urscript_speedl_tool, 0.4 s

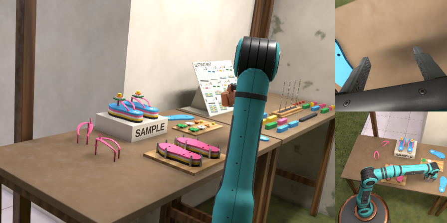R 370 441 1656, -1 100 0, -68 -1 -73, 74. Camera 526, 3 25 97, 99 -11 0

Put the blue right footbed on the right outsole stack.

speedl(in_tool([-0.011, -0.227, 0.036, 0.00, 0.01, 0.05]), a=5)
rq_move(84)
